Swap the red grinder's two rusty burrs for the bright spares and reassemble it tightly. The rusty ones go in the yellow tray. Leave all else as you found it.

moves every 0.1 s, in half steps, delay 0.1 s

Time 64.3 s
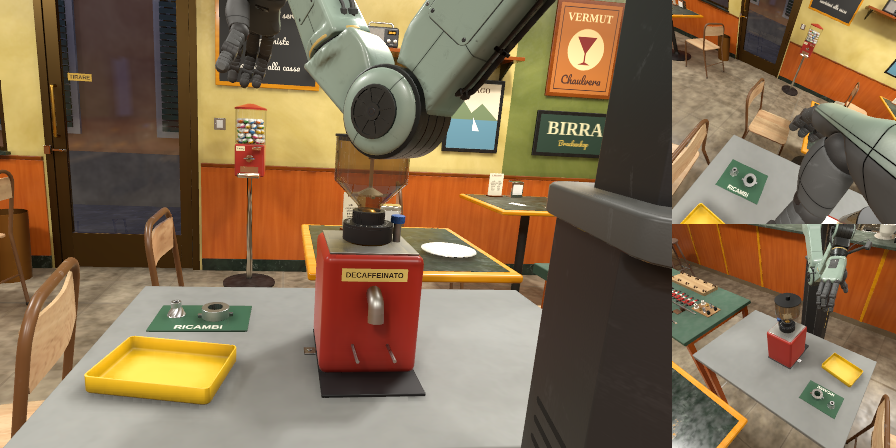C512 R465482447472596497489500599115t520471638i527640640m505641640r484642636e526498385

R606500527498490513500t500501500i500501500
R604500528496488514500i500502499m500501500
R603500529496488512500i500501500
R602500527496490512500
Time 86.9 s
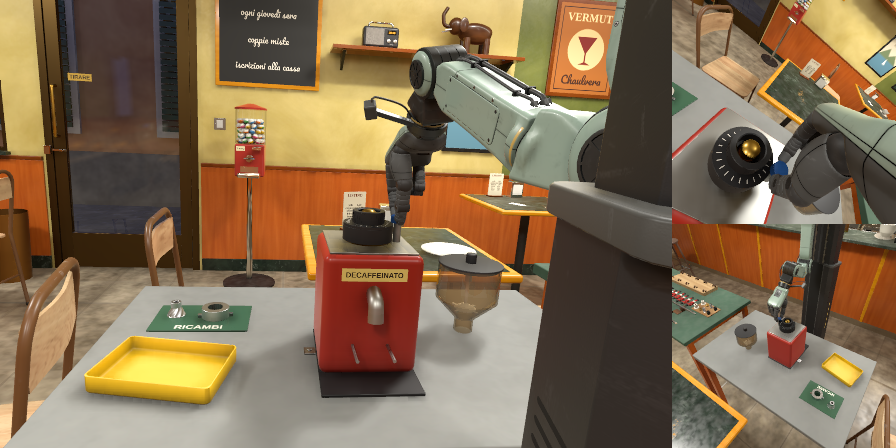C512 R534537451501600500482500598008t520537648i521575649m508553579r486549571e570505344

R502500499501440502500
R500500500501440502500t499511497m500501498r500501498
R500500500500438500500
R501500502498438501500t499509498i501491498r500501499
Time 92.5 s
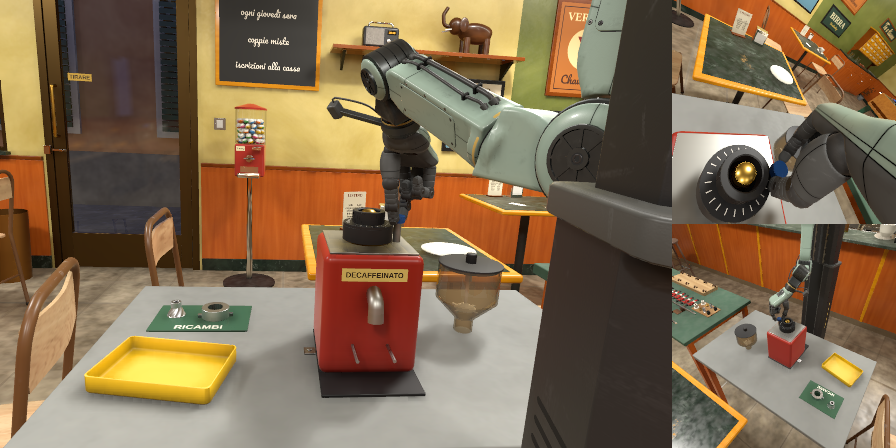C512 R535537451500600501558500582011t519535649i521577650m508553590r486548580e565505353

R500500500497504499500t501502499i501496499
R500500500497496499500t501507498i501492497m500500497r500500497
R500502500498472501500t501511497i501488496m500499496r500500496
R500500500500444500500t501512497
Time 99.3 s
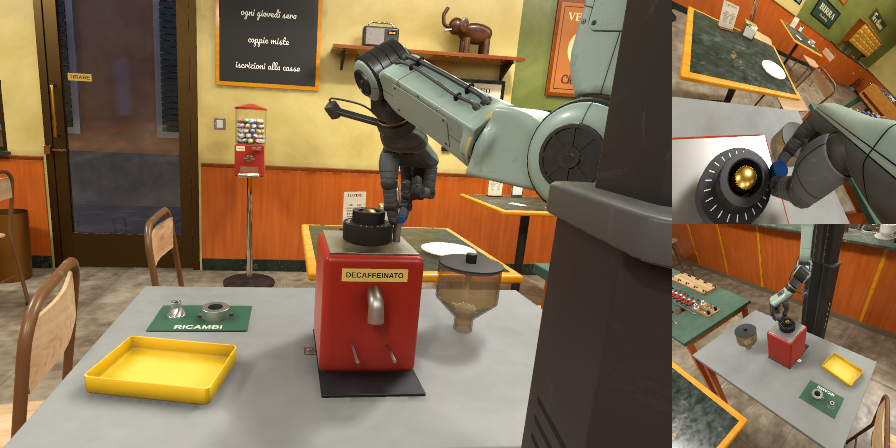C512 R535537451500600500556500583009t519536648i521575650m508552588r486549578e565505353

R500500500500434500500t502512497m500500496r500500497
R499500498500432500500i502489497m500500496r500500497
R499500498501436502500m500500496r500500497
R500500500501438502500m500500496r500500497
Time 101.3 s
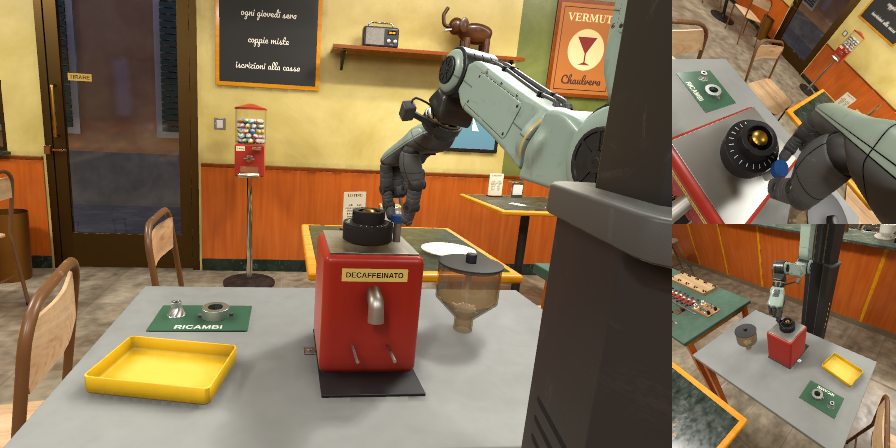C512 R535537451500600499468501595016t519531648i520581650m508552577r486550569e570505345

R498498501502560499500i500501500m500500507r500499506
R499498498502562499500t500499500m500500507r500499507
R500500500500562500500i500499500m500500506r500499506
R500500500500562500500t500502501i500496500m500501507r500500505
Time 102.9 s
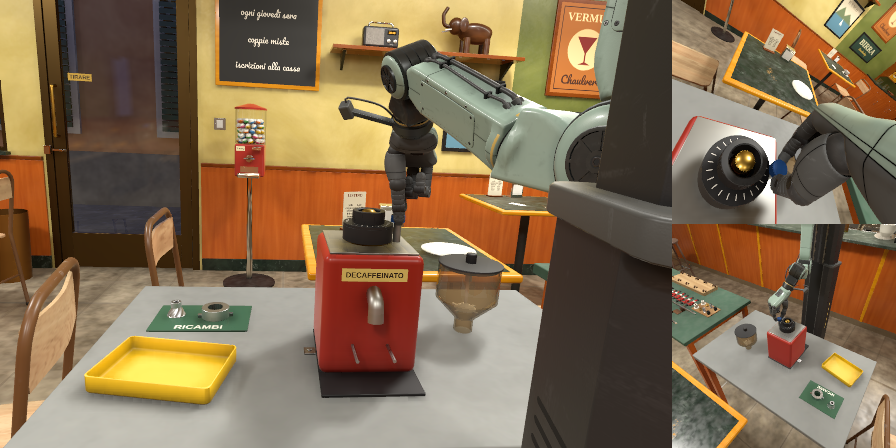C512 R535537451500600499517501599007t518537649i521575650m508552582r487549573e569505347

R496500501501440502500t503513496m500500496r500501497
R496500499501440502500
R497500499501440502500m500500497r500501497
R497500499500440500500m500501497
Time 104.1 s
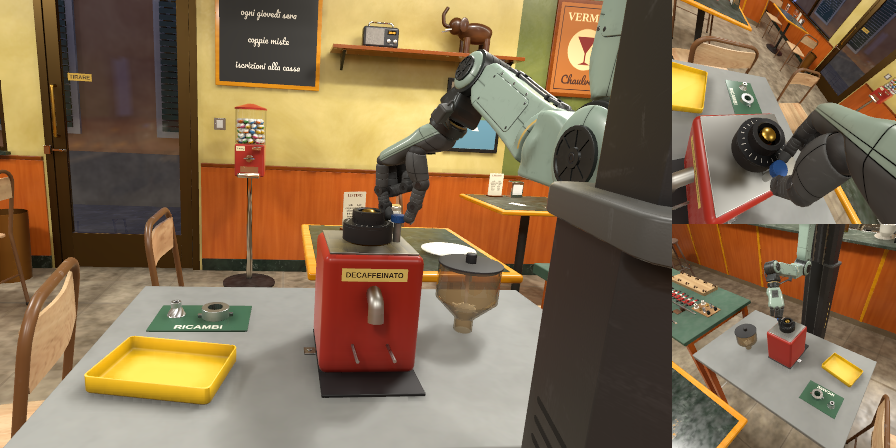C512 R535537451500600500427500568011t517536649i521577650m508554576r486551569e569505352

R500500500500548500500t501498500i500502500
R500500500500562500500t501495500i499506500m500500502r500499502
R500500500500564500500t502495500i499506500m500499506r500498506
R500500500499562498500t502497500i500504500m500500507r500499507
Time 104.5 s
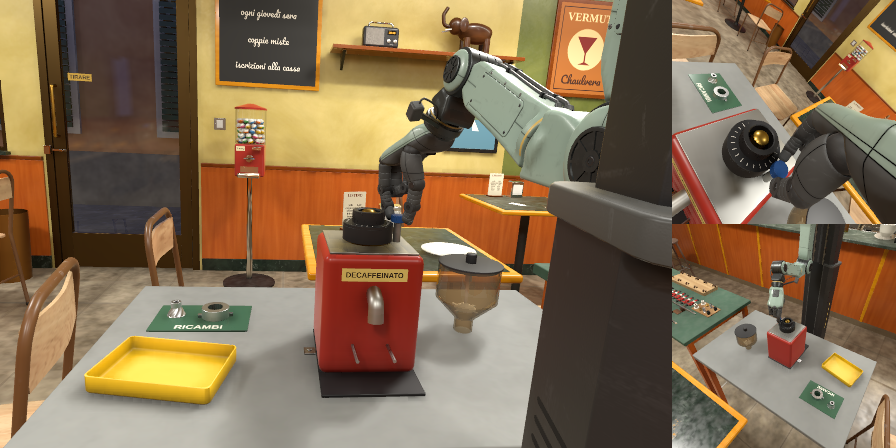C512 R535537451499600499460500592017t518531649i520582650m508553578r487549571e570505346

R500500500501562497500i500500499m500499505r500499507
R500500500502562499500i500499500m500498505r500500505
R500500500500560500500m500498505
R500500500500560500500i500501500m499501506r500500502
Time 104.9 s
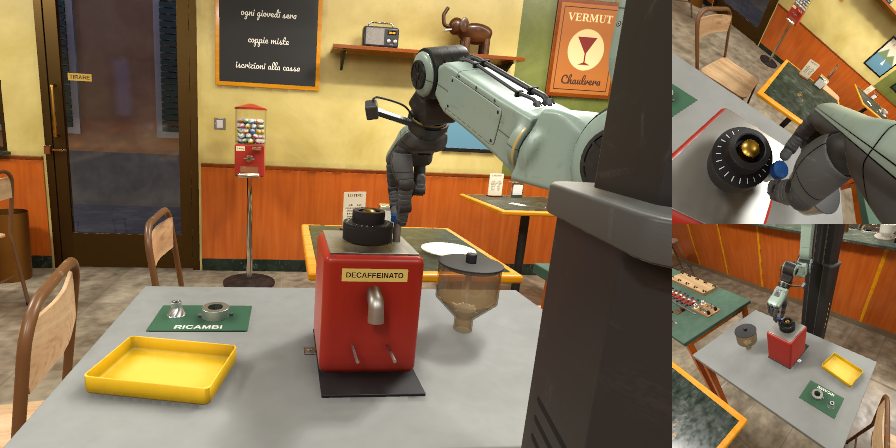C512 R535537451500600500506500600017t519530649i520583650m508551585r487549578e570505345

R500500500499564498500t500504500i500497500
R498500501499570498500t500508500i500494500
R498500501500568500500t500507500i501490500m500500501
R498500501500542500500i500494500
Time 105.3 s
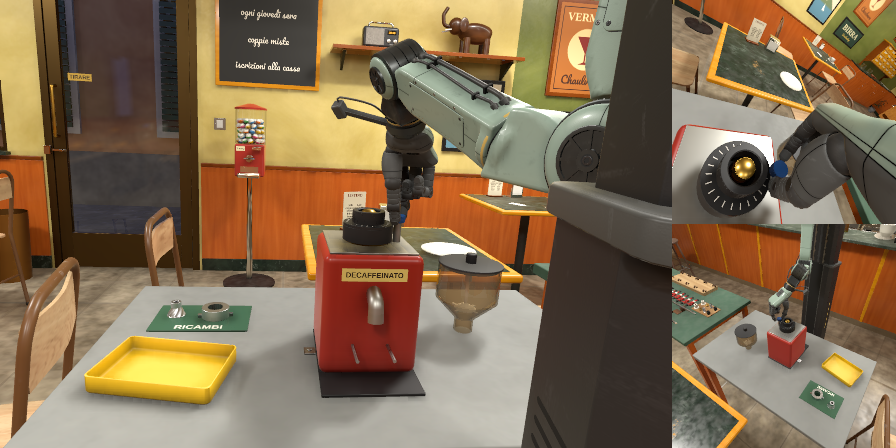C512 R535537451500600501554500584010t519535649i520578650m508553589r487548579e565505352

Rt501498500i501494500
Rt502505499i501496499
R500500500498494501500t502510497i501491497m500500497r500500497
R500502500498468501500t502515496i502488496m500500496r500500496
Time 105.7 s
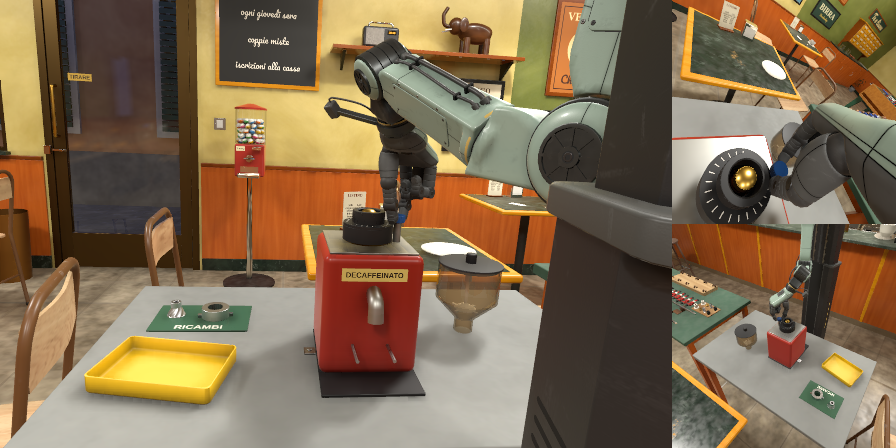C512 R535537451500600500558500582009t519536649i521575650m508552589r487548579e564504354

R500500500500442500500t501513496
R500500500500432500500t501514497m500500496r500500497
R500500500500434500500t501513497m500500496r500500497
R500500500501436502500i501488496m500500496r500500497
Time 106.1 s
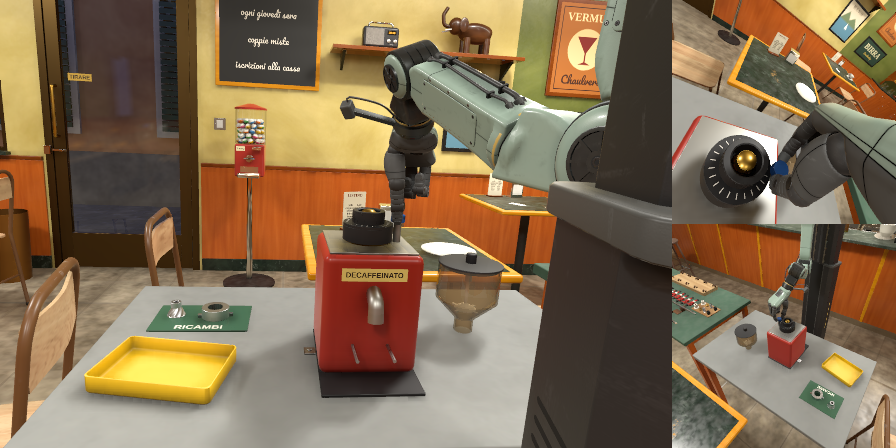C512 R535537451500600499514501599008t519537649i521575650m508553584r487549574e569505347

R500500500501438502500m500500496r500501497
R500500500502440499500m500500496r500501497
R500500500502440499500
R500500500501440502500m500500497r500501497
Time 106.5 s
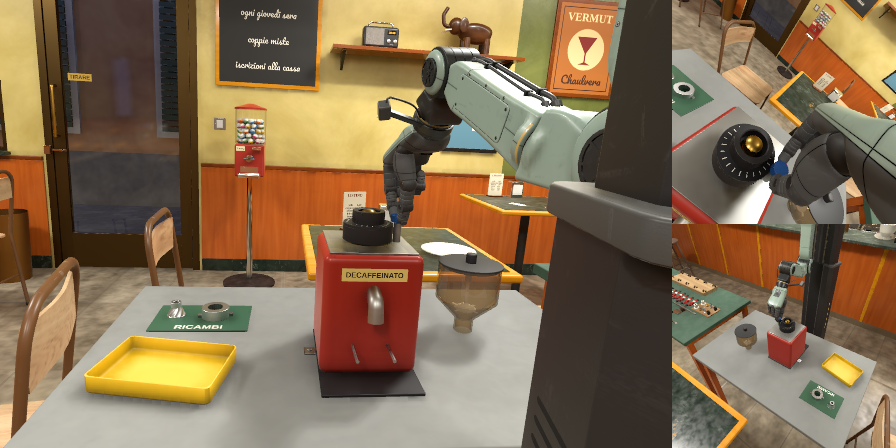C512 R535537451501600500473500596008t519537649i521575650m508553579r487549571e570505344

R500500500499440503500
R501500502500438500500m500501498r500501498
R500500500500442500500t501509498i502491498
R500500500500466500500t500503499i500498499m500500501r500500501
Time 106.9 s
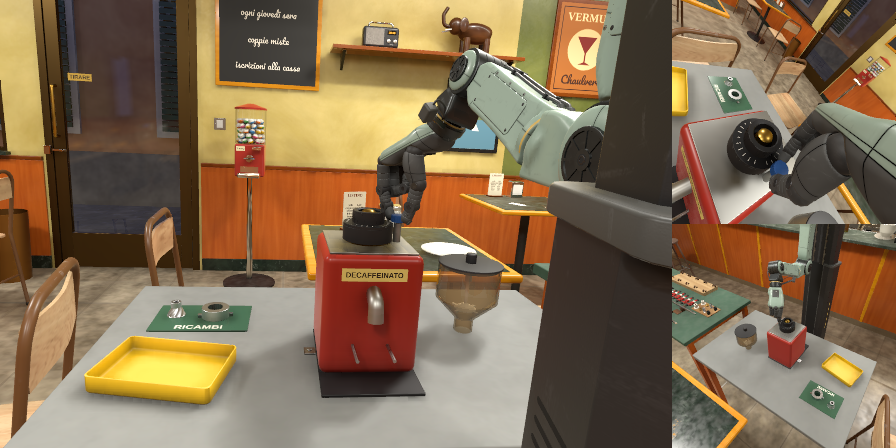C512 R535537451500600500430500571008t519537649i521575650m508553577r486551568e569505351

Rt500499500i500501500
hold
R500500500500508500500t500499500i500501500
R500500500500530500500i500501500
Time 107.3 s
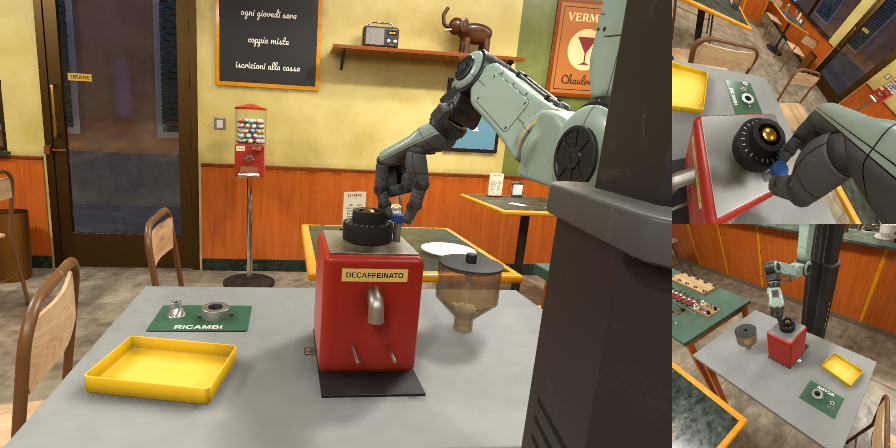C512 R535537451500600500428500569011t520535649i521577650m508553578r487550569e569505352

R500500500500552500500t499497500i499503500
R500500500500562500500t500495500i499504500m500500502r500499503
R499500498500562500500t500495500i499504500m500500505r500499506
R499500498500562500500t501498500r500498507
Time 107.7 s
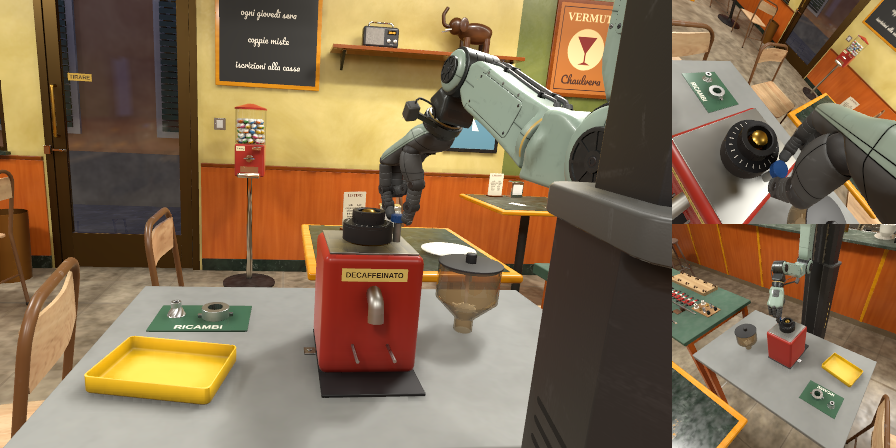C512 R535537451500600500458500591016t519532649i520580650m508553579r487550571e570505347

R500500500502562499500m500500503r500499506
R500500500500560500500m500498505r500499504
R498500501500560500500m500498505r500500503
R498500501499562498500t499502500i500498500m500500506
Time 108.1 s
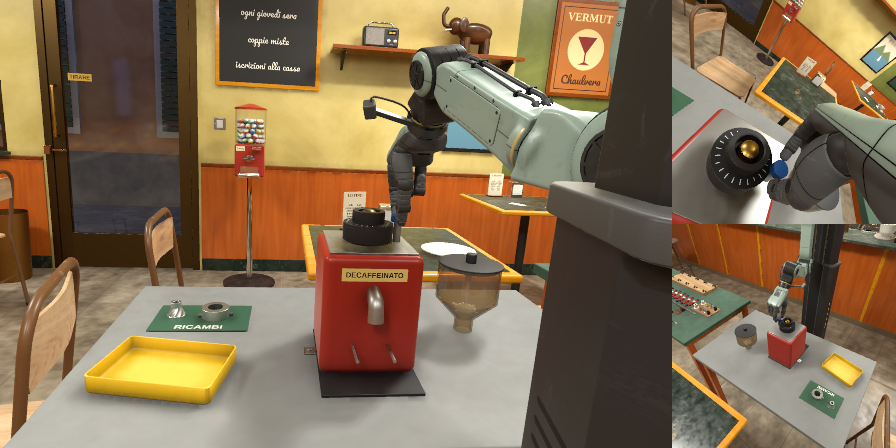C512 R535537451499600500509500600017t520531649i520582650m508551586r487548579e570505345

R500500500499566498500t500505500i501495500
R501500502500570500500t500505500i501495500
R498500501500560500500t500505500i501495500
R498500501499532498500t500501500i500495500
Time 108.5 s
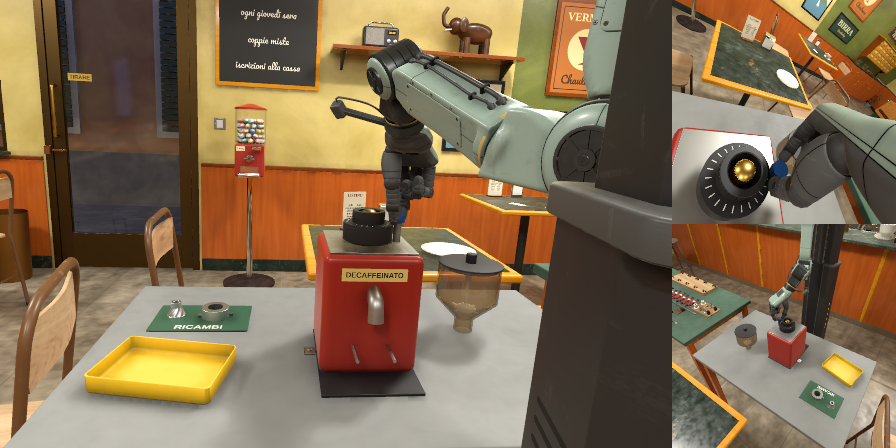C512 R535537451499600501555500583011t519535649i521577650m508552589r487548579e565505353

R500500500497510499500t500499500i500495500
Rt501504499i500497499
Rt501509498i501493498m500500497r500500498
R500502500500488500500t501514496i502489496m500500496r500500496
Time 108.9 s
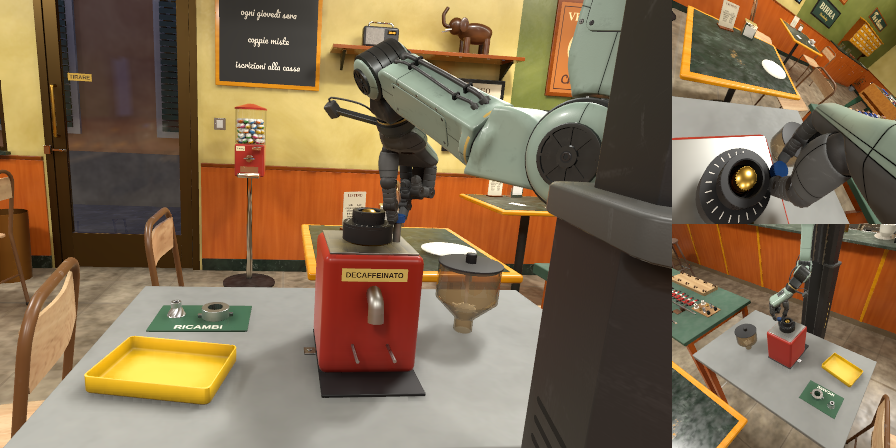C512 R535537451500600500559500581009t519535649i521575650m508552589r487548579e564504354

R500500500500460500500i502488496
R500500500500436500500t501513497m500500496r500500496
R502500499500430500500i502488496m500500496r500500497
R502500499501434502500m500500496r500500497
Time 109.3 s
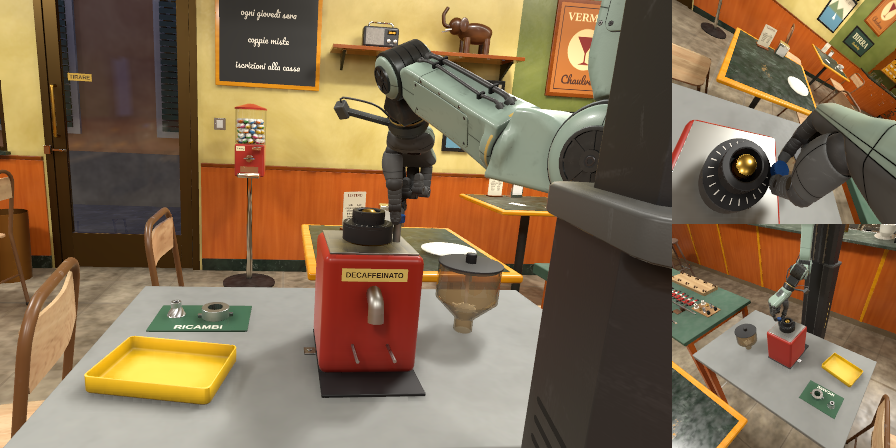C512 R535537451501600499522500597008t520537648i521575650m508552583r487548574e569505347

R500500500501438502500m500500496r500501497
R500500500501438502500
R500500500501440502500m500500496r500501497
R500500500500440500500
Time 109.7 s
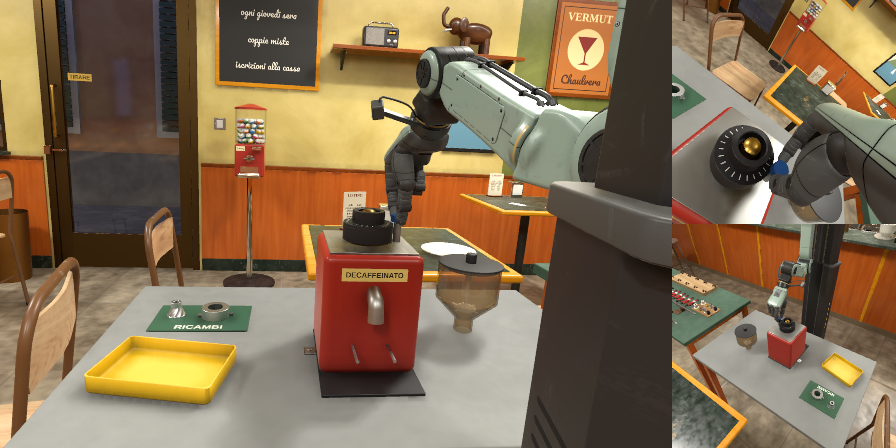C512 R535537451500600499476500597008t520537649i521575650m508552579r487549571e570505345

R500500500500440500500m500501497r500501497
R500500500501438502500
R500500500501436502500
R500500500500448500500t500507498i501493498
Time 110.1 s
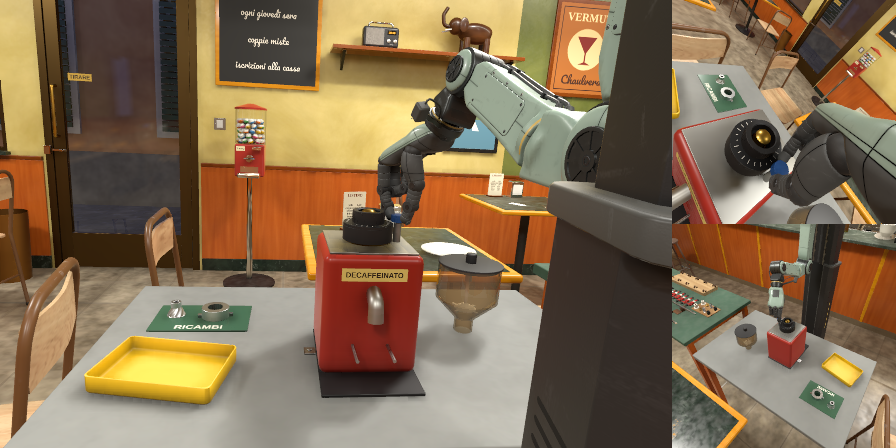C512 R535537451500600500434500575008t520537649i521575650m508553576r487550568e569505350

Rt500501500i500499500m500499501r500500501
Rt500499500i500501500
R502500499
R502500499500512500500t500499500i500501500
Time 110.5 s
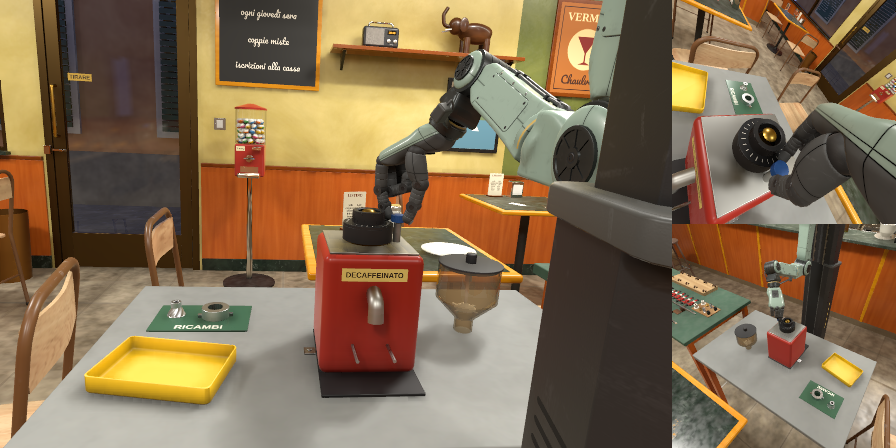C512 R535537451500600500426500568010t520535649i521577650m508552577r487550569e569505353

R500500500500538500500t500499500
R500500500500558500500t500496500i499503500
R499500498500562500500i499504500
R499500498502562499500r500499501
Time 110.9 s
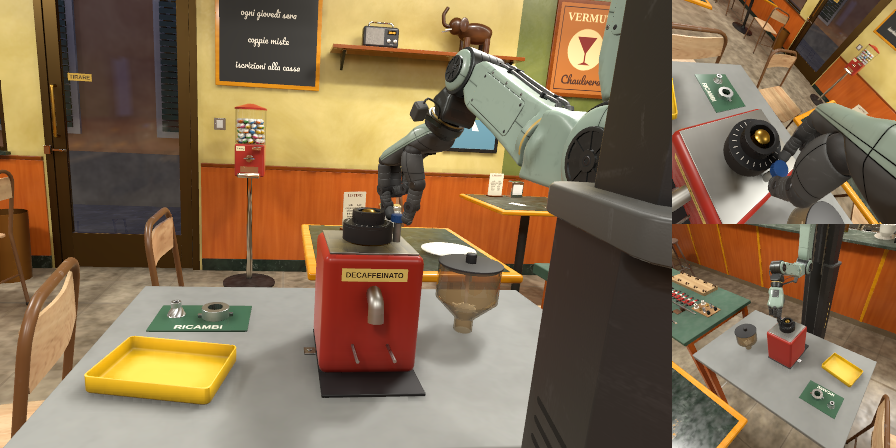C512 R535537451500600499451501587013t520533649i521579650m508552577r487550569e570505348

R500500500502562499500t500498500i500501500m500500506r500498505
R501500502500562500500m500500507r500499507
R501500502500560500500m500499508r500499507
R498500501499560498500i500501500m500500503r500500506
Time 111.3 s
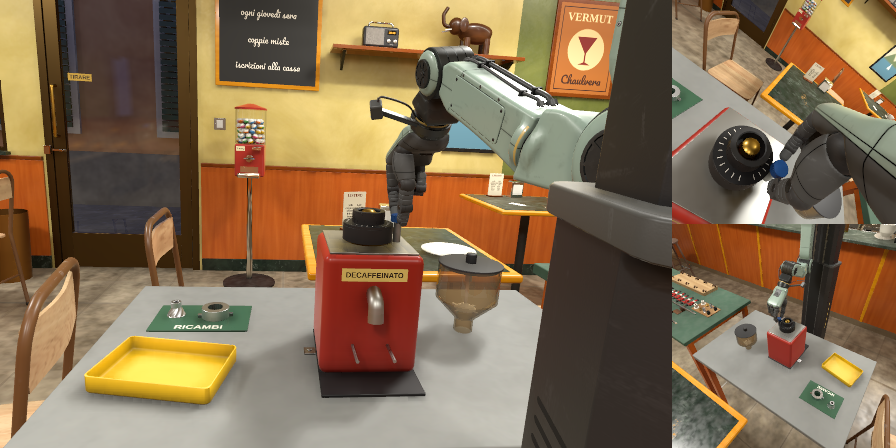C512 R535537451499600500501500600017t519531649i520581650m508552584r487549576e570505345

R497500499499562498500t500503500i500498500m499501506
R500500500500568500500t500505500i500495500
R500500500500572500500t500505500i500495500r500500501
R498500501499554498500t500505500i500495500m500500501
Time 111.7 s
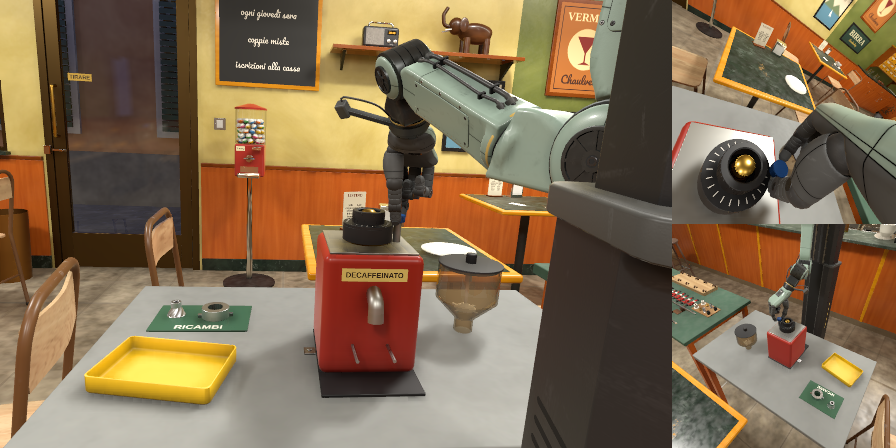C512 R535537451499600500550500586011t519534649i521578650m508553589r487549579e566505352

R498500501499524498500t500504500i501495500
Rt500501500i500497500
Rt501505499i501495499m500500499r500500499
R500502500498478501500t501510497i501491497m500500496r500500496
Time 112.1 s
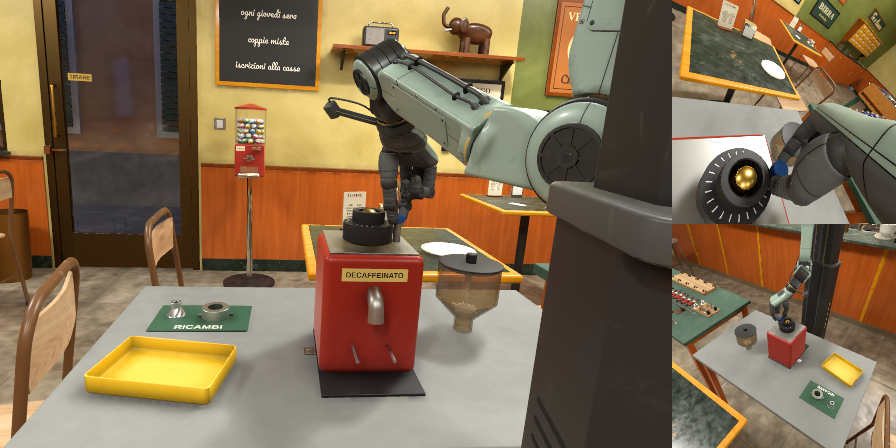C512 R535537451500600501559499581010t519535649i521576651m508552589r487549580e564504354

R500502500498448501500t502513496i502488496
R500500500500432500500m500500496r500500496
R500500500501432502500t502513496i502487496m500500496r500500497
R500500500501436502500t501513497m500500496r500500497
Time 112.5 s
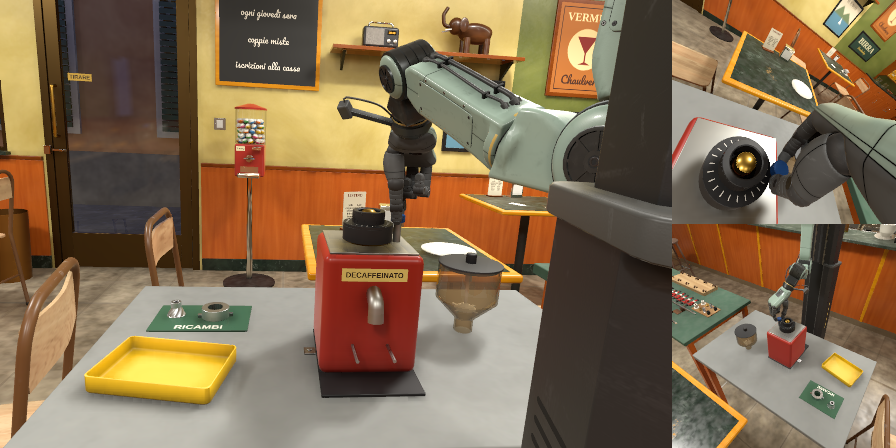C512 R535537451500600499518501598008t520537648i521575650m508553584r487549575e569505347

R500500500503438501500m500500496r500501497
R500500500502440499500
R500500500500440500500m500500496r500501497
R500500500500440500500
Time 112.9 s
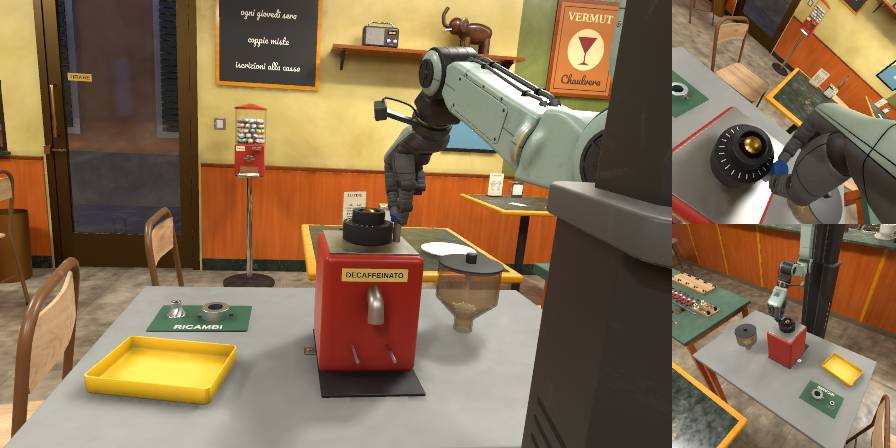C512 R535537451500600500472500596008t519537649i521575650m508553580r487550571e570505345

R502500499501440502500m500500497r500501497
R500500500500438500500m500501497
R500500500500438500500t501512497i502488497m500501498r500501498
R500500500498456501500t501505499i501495499m500501500r500500501
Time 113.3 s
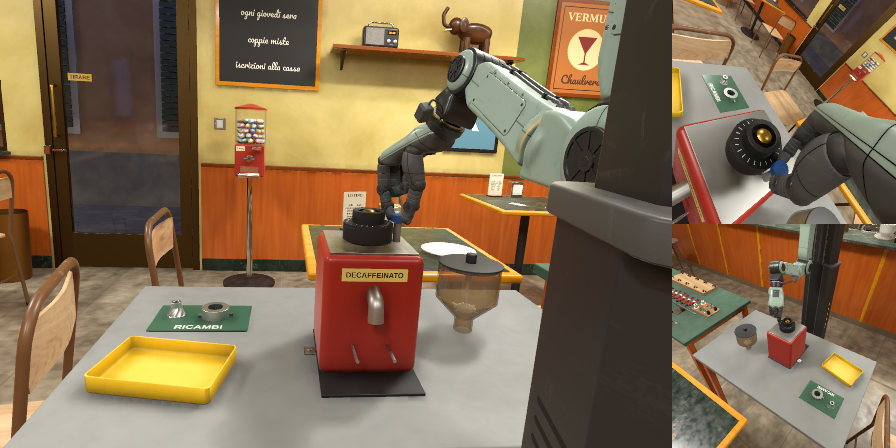C512 R535537451500600501432500573008t519537649i521575650m508554576r487551568e569505350

R500500500498482501500t501500500i500501500m500499502r500499501
Rt500499500
R500500500500502500500
R500500500500522500500t500499500i500501500
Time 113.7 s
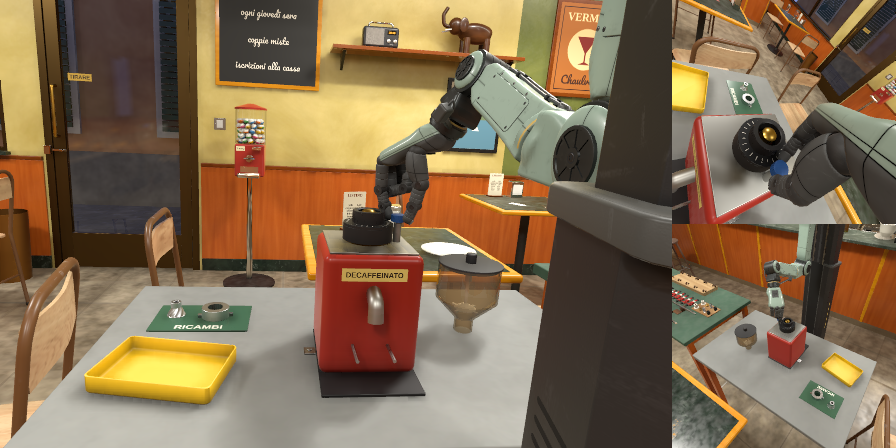C512 R535537451500600500426500568010t520535649i521577650m508553578r487550569e569505353

R500500500500546500500t500498500i500502500
R499500498500560500500t500495500i499505500m500500502r500500502
R499500498500562500500t500495500i499506500m500498504r500499506
R500500500502562499500t500497500i499504500m500500508r500499507
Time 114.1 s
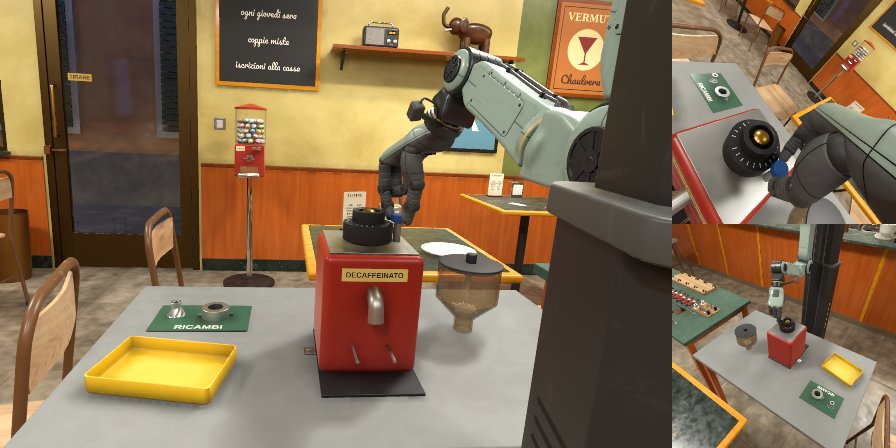C512 R535537451499600499459501591016t520531649i520581650m508552580r487549572e570505346

R501500502502562499500i500501500m500500507r500499507
R500500500500560500500i500499500m500501505
R500500500499560498500m500500503r500500503
R498500501499562498500m500500503
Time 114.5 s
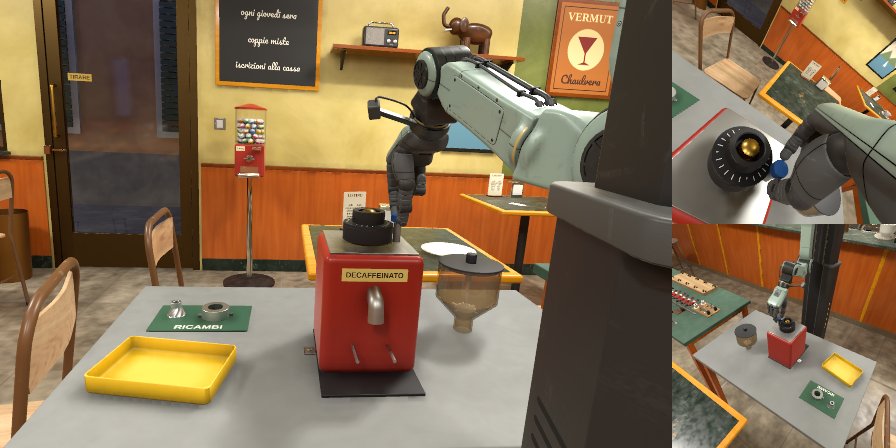C512 R535537451500600500505500600018t520530649i520583650m508552587r487548578e570505345

R498500501500564500500t500505500i500496500
R500500500500568500500t500506500i501494500
R500500500499568498500
R498500501499546498500t500505500i501494500
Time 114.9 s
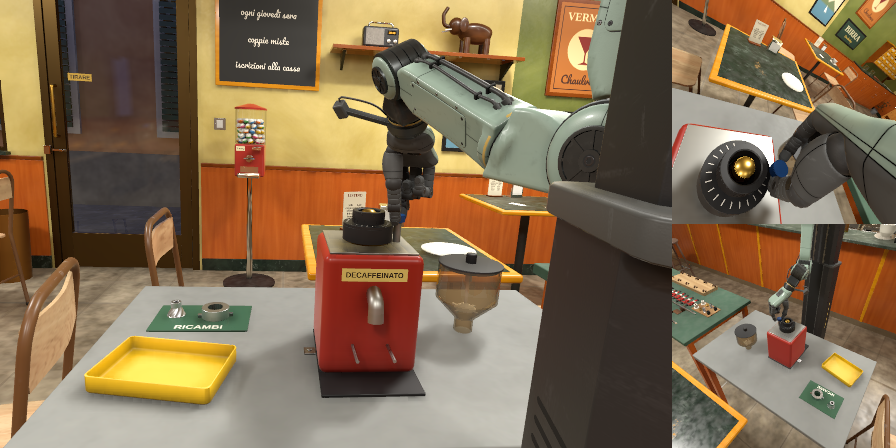C512 R535537451500600500552500585011t519535649i521577650m508552589r487549579e566505352

Rt500500499i500494500
Rt501505499i500496499
Rt502510497i501492497m500500497r500500497
R500500500500496500500t502514497i502488496m500500496
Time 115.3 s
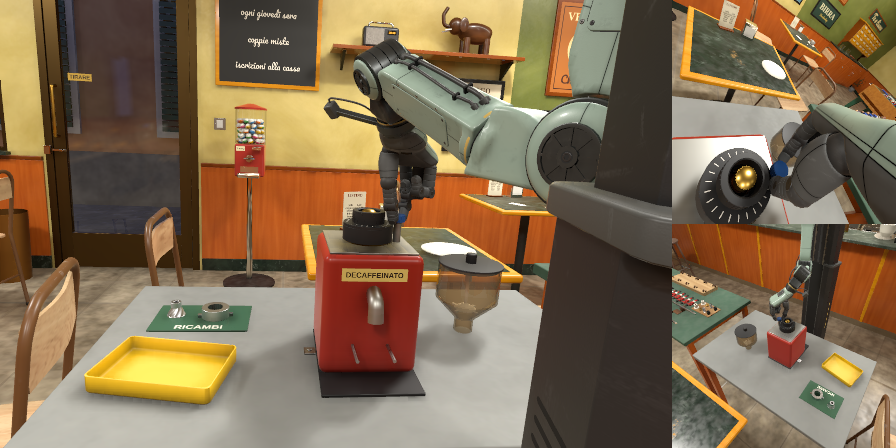C512 R535537451500600500559500581009t519535649i521575651m508552589r487549579e564504354

R500500500500472500500r500500496
R500500500498444501500t502513497m500500496r500500497
R500500500501430502500m500500496r500500497
R500500500501432502500i502488496m500500496r500500497
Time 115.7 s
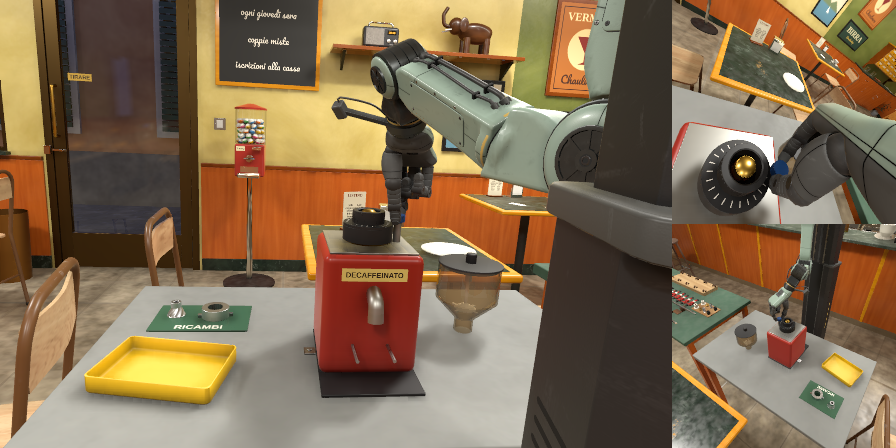C512 R535537451500600499527500596008t520537649i521575650m508552583r487549574e568505348

R500500500500438500500m500500496r500501497
R500500500500440500500
R500500500501440502500t500512497m500500496r500501497
R500500500501440502500
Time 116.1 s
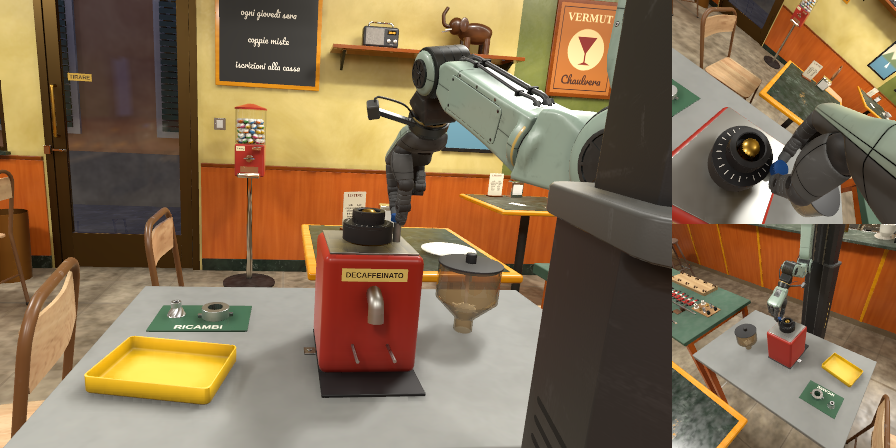C512 R535537451500600499486501599008t520537649i521575650m508552580r487550571e570505345

R500500500501440502500m500501497r500501497
R500500500500438500500
R500500500500436500500
R500500500500440500500t500509498i501490498m500501499r500501499
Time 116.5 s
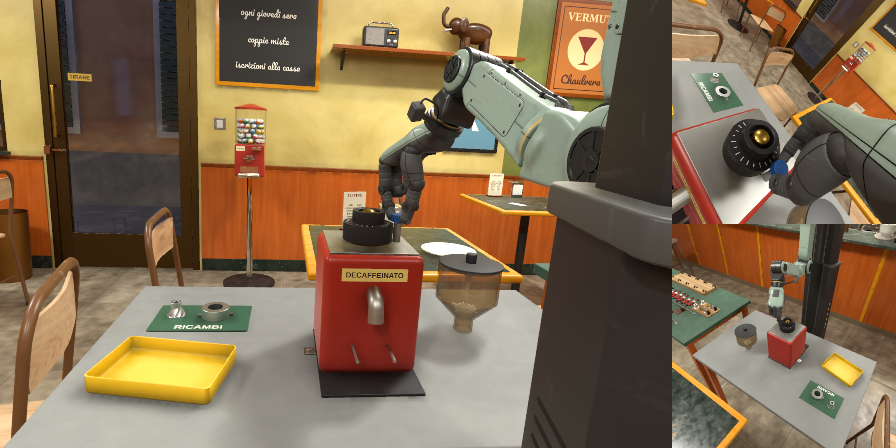C512 R535537451500600500438500578008t520537649i521575650m508553576r487551568e569505349

R500500500500464500500t500503499i500497499m500500501r500500501
Rt500499500i500501500m500499501
Rm500499501r500499501
R500500500500506500500t500499500i500501500
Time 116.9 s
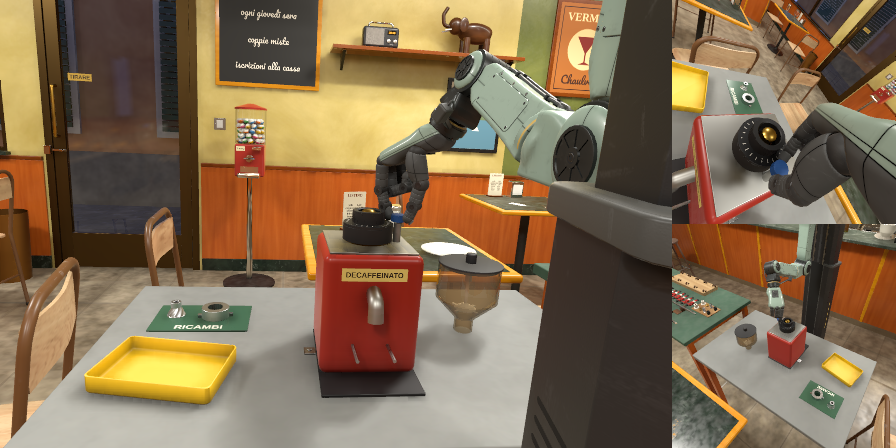C512 R535537451500600500426500567010t520536649i521577650m509553577r487551569e569505353

R500500500500528500500t500499500
R500500500500552500500t500497500i500503500
R499500498500562500500t500495500i500504500
R499500498500562500500t500496500i499505500
